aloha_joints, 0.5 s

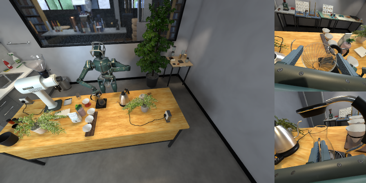R joints 57 31 -76 90 -23 -26 -93, 641 -31 152, 86 50 -10, 50 -87 0, 7. L joints 94 48 -78 111 50 -58 -127, 596 133 354, 85 -30 -43, -33 -94 -1, 96. Torso joints 497. Base. Camera 1735 400 1274, -70 10 -70, 14 99 0
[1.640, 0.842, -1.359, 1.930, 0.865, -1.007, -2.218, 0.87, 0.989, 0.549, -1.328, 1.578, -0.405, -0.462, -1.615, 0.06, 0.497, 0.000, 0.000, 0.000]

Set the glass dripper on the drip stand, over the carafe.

[1.640, 0.842, -1.359, 1.930, 0.865, -1.007, -2.217, 0.80, 0.989, 0.549, -1.328, 1.579, -0.405, -0.463, -1.616, 0.27, 0.497, 0.000, 0.000, 0.000]
